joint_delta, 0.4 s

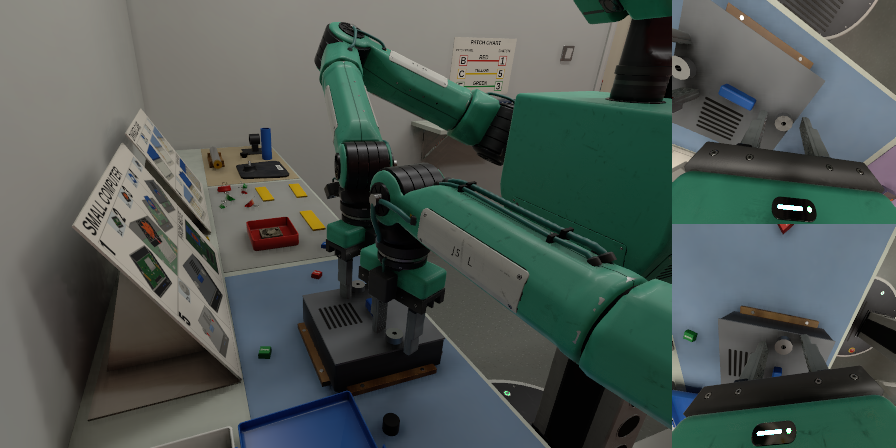R joints 118 24 -121 114 -72 64 147, 495 -72 66, 0 0 -100, -93 -36 0, 49. L joints 87 29 -85 112 89 -94 -76, 497 63 65, 0 0 -100, -35 94 0, 49. Torso joints 507. Base. Camera 735 456 430, -32 -86 -40, -94 34 1

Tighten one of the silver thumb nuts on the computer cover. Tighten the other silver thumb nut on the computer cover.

R465517540497476537050500 L495500502500497498888500 T501 B500500500
